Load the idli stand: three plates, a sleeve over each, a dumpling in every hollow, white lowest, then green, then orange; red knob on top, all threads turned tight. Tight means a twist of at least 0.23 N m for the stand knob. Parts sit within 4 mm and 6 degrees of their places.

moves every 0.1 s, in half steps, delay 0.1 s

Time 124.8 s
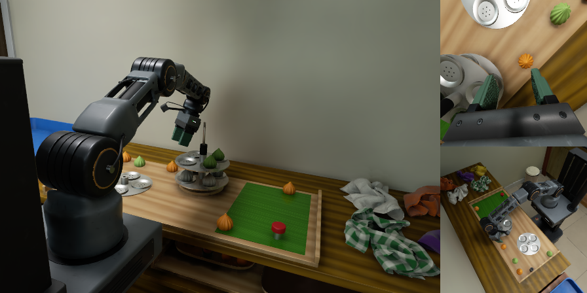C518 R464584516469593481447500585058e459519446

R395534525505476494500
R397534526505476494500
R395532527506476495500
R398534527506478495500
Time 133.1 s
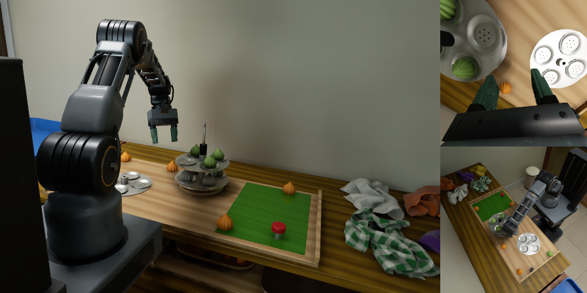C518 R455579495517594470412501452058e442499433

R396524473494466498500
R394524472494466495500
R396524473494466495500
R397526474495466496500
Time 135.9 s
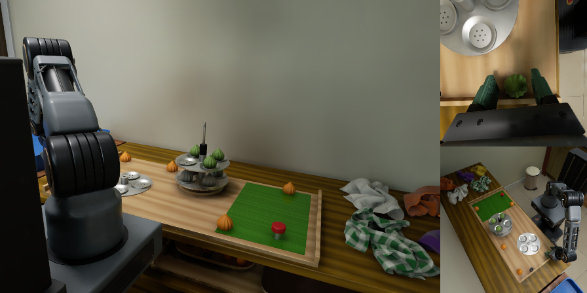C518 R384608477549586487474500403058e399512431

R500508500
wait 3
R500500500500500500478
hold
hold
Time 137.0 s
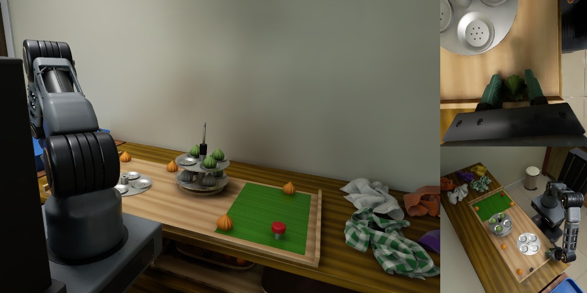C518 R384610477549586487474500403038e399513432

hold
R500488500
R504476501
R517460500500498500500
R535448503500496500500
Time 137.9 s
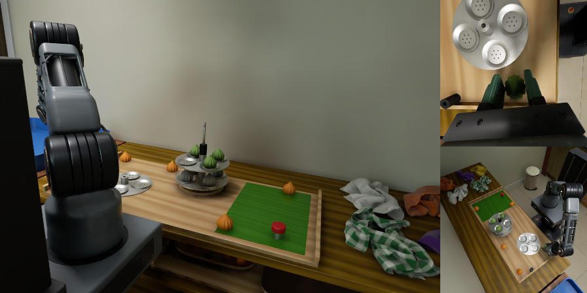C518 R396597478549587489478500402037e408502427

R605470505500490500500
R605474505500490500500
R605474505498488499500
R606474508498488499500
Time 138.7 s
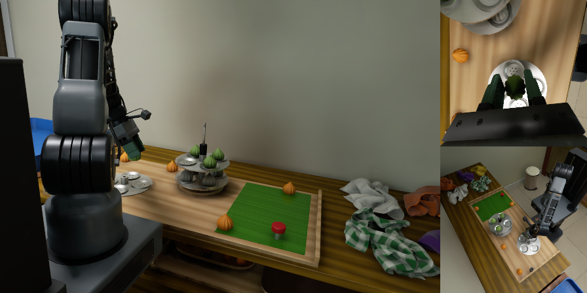C518 R441585480550587497494500400037e430488418

R607476507500490500500
R607478507500490497500
R602480506501490498500
R597486507500490500500
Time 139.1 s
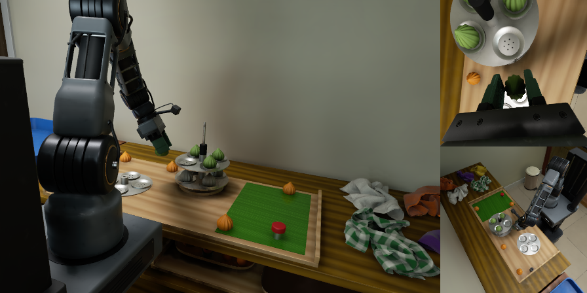C518 R464580481550587500501500400037e439485414

R578502505500492500500
R554520505500494500500
R528528503
R510524503
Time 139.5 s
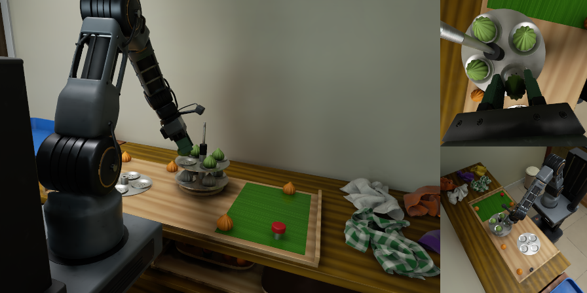C518 R480580482549587503507500400037e445486414

R502512501
R500504500
hold
R500500500
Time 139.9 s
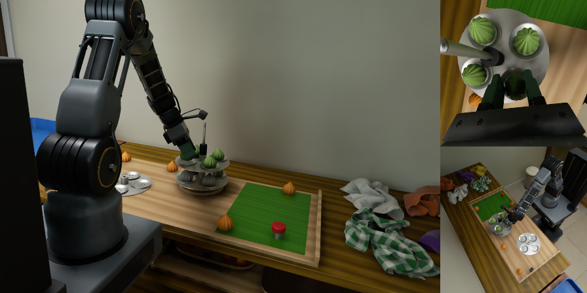C518 R482583482549587504508500400037e446487416

hold
R500506500
R500512500
R500516500
R500512500
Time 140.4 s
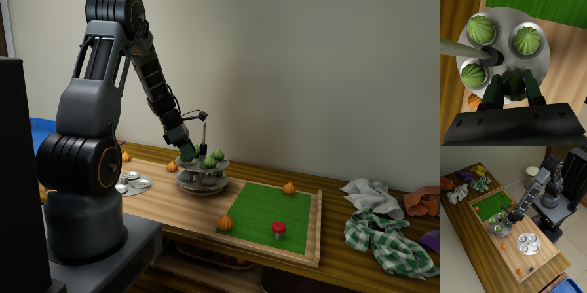C518 R482585482549587504508500400037e446487417

R500506500
R500502500
hold
hold
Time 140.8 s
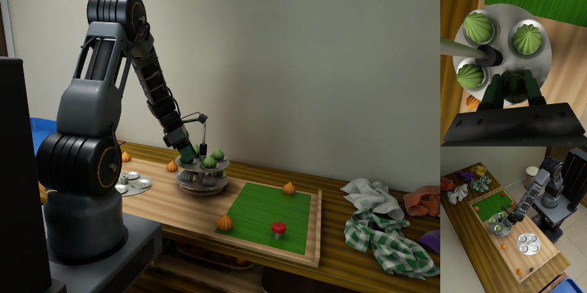C518 R482586482550587504507500400037e446488418

hold
R501500498500500500521
hold
hold
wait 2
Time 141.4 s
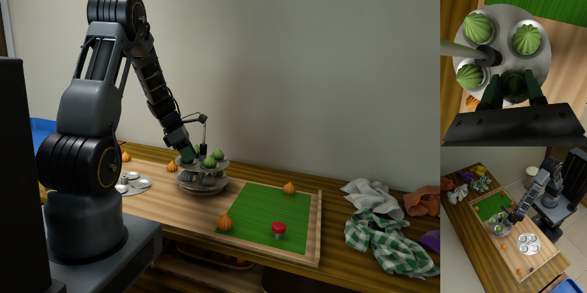C518 R482586482550587504507500400044e446488418

hold
hold
hold
R492498501501500496485
R480496500500502493500
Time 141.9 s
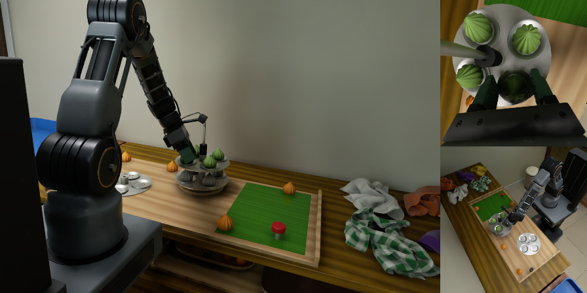C518 R482586482550587504507500400058e446488418

R462492502501506488500
R444492501500510483500
R426498500499512477500
R413508500500514473500
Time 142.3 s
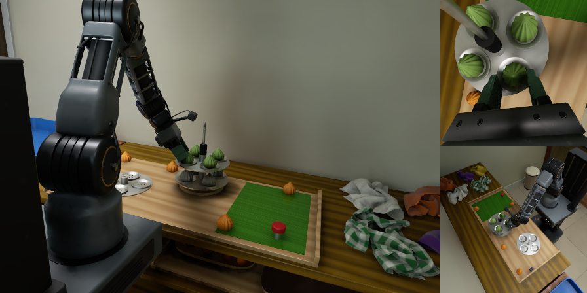C518 R474585482557582502503500400043e442488419

R407514501500514470500
R406518500499514472500
R406520500499514472500
R407522499497516470500
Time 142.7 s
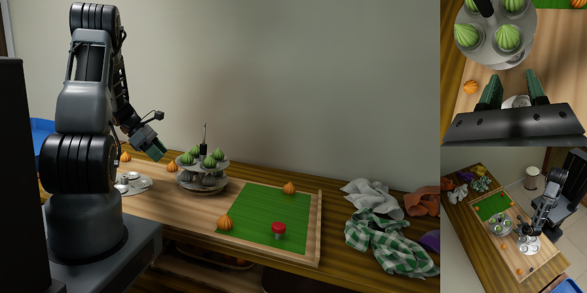C518 R455587482572569495493500400043e430494426

R410528498496516472500
R418534500496512475500
R438540499497510480500
R458542499498506489500
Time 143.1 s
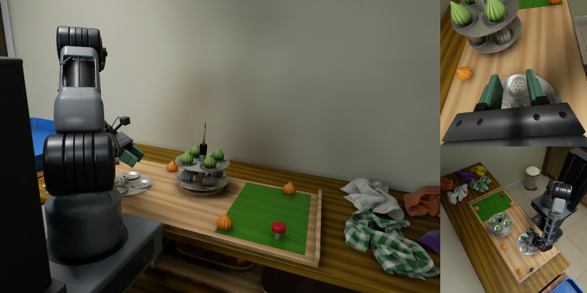C518 R436593482584552485483500402043e416506436

R478534499499504494500
R493524500
hold
R500504500
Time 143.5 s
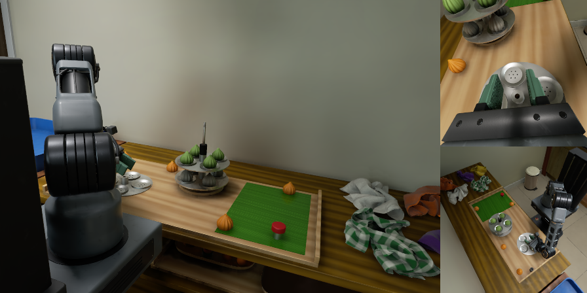C518 R430600482587547482479500402043e411515440

hold
hold
R500516500
R501530498
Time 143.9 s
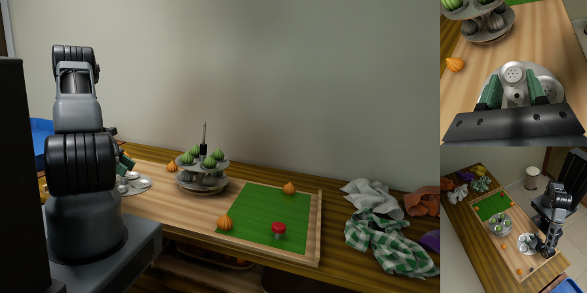C518 R430601482586547482479500402043e410515440

R502534501
R502528501
hold
R500504500
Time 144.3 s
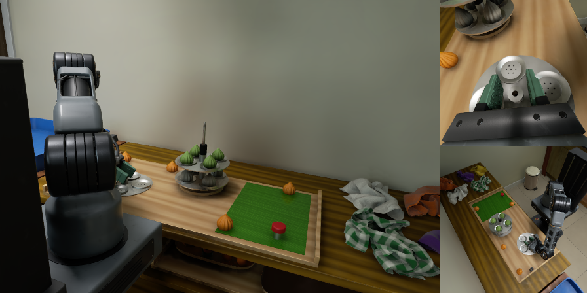C518 R430607482586547482479500402043e410519442

R500500500
hold
R500500500500500500460
R500500500500500500460
R500500500500500500460
hold
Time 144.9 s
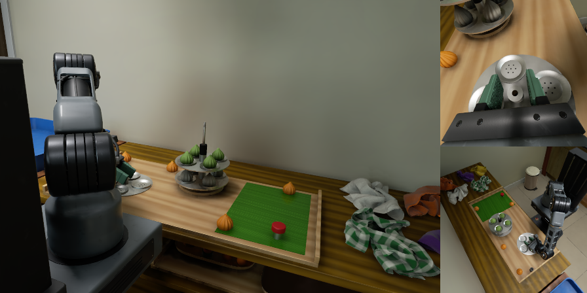C518 R430608482586547482479500402043e409520442

R501500498500500500466
hold
R500498500
R500490500
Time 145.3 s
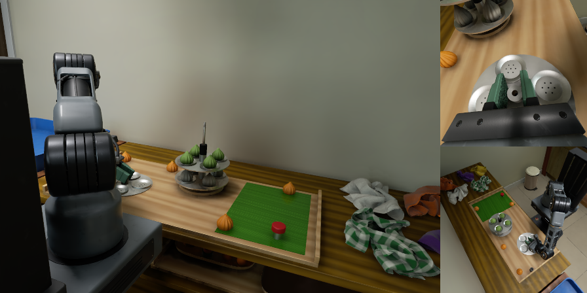C518 R430608482586547482479500402024e409520442

R502478501
R506458499500496500500
R513440499500494500500
R528424499500488500500
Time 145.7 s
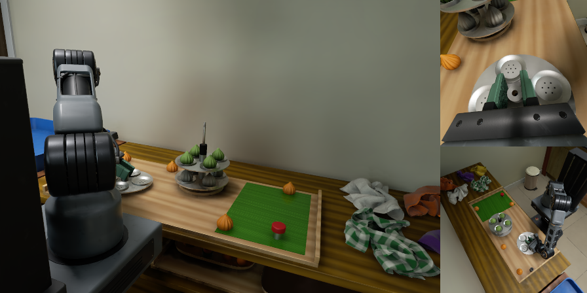C518 R431603482587547483480500402024e410516441

R546416499500482500500
R556412499500478500500
R557412497498476499500
R558412498498474499500
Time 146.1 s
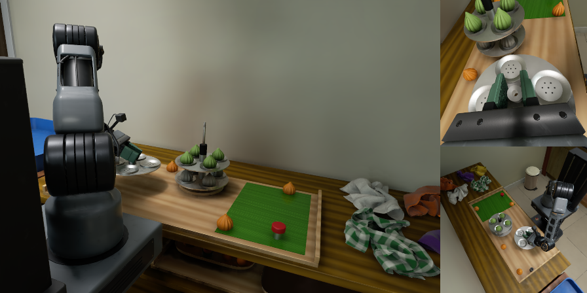C518 R439586482588547493492500400024e417502432

R558414498500474500500
R558416498500476500500
R558414498501476498500
R557414497501476498500
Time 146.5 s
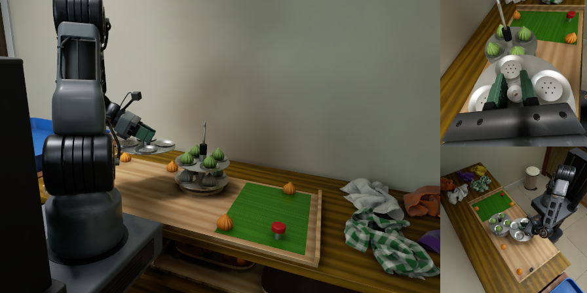C518 R452568481588547510511500401024e427488417

R555420496500476500500
R547432497500480500500
R537446497500484500500
R523462499498488499500
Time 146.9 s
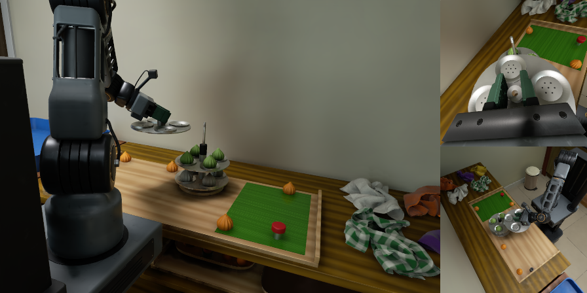C518 R464550480584547526529500404024e436479398

R514476501
R507490500501498498500
hold
hold
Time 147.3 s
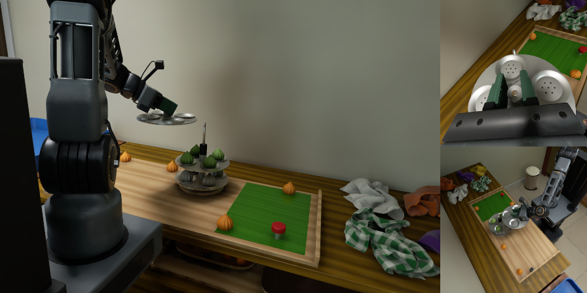C518 R467546480583547529533500406024e437478395

hold
hold
R509494502
R522490507
R544488515
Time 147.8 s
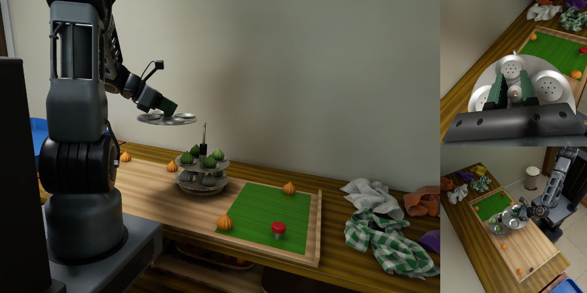C518 R468546481583546530534500406024e437478395

R562488521
R580494526
R593502529
R586510528499500502500
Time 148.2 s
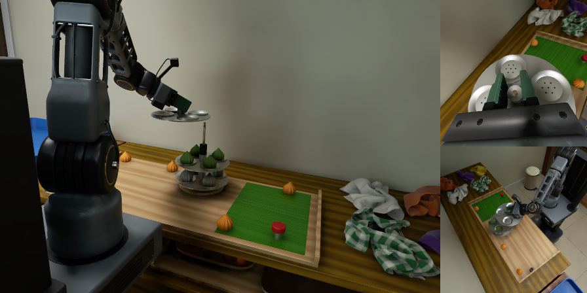C518 R480544485583547530533500406024e439479397

R568516523
R545516513
R527512507
R510506503
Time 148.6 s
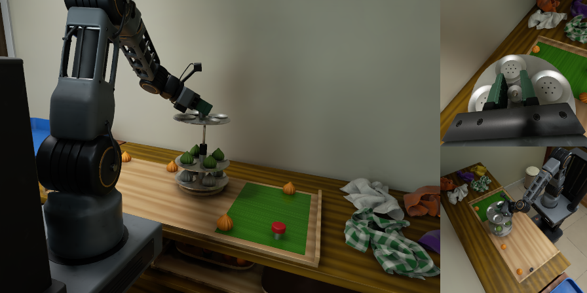C518 R495547489583547529533500406024e443481403

R502502501
hold
hold
R500500500
R502504501
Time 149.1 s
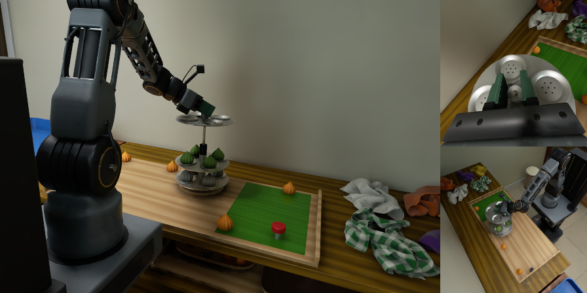C518 R496547490583547529533500406024e443481404

R502508501
R500510503
R500510500
R500510500
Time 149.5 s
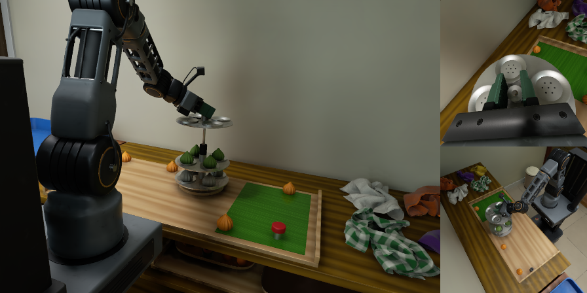C518 R496549490583547529533500406024e443481405

R500510500
R500510500
R500510500
R500510500
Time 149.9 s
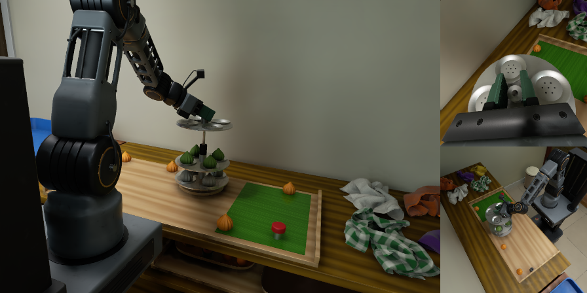C518 R497552490583547529533500406024e444482406

R498510499
R498510499
R500508500
R500506500
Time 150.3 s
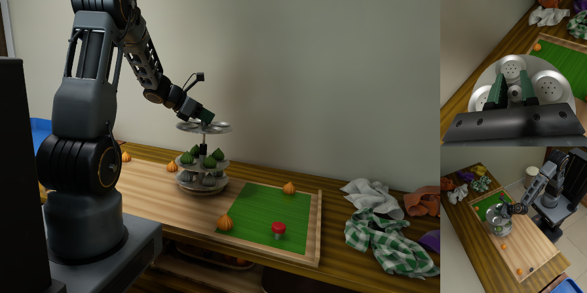C518 R496554490583547529533500406024e444482407

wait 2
R500498500
R500500500
R500510500
R500522500
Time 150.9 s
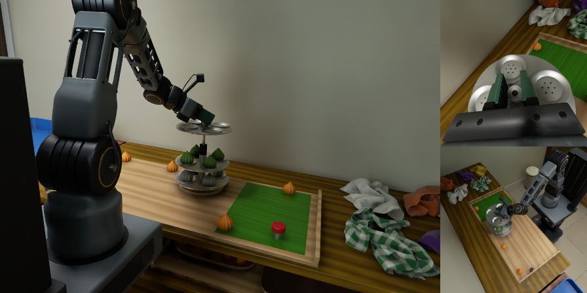C518 R496554490583547529533500406024e444483408

R502534501
R500542500
R500546500
R498542499
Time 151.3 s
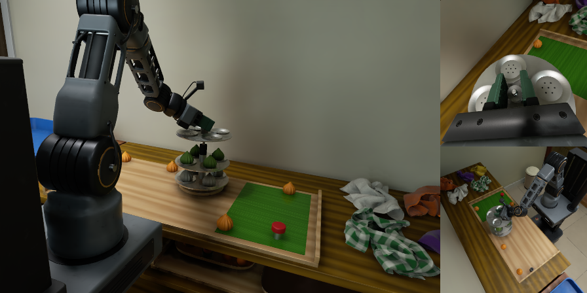C518 R497561490583547529533500406024e444484412

R500532497
R500518500
R500508500
R500502500
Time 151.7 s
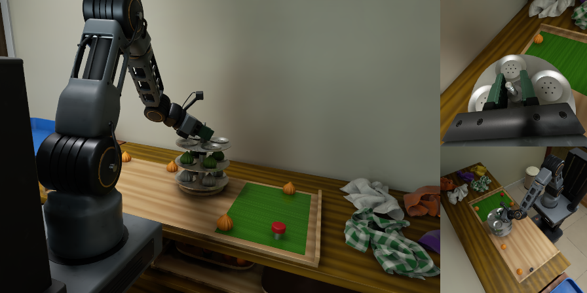C518 R497568490583547529533500406024e445486416

hold
hold
R500500500500500500518
hold
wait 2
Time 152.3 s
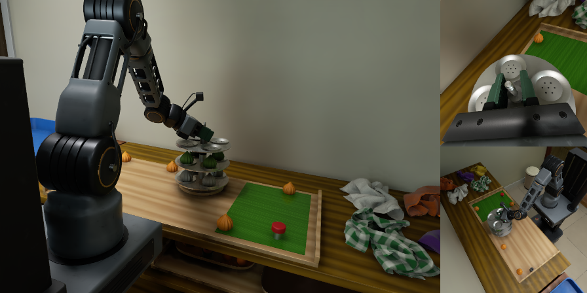C518 R497568490583547529533500406024e445486416

hold
hold
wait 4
R490498497500500500492
R476496492
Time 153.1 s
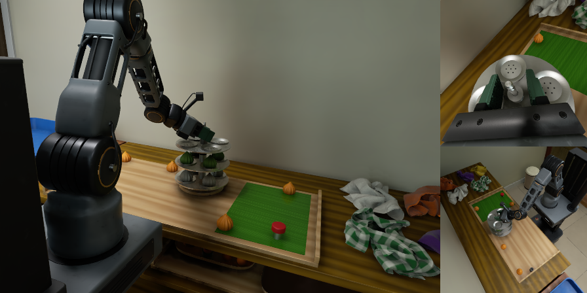C518 R496568490583547529533500406042e445486416

R453494486
R433490483500502500500
R415484497499502502500
R404480516500502503500
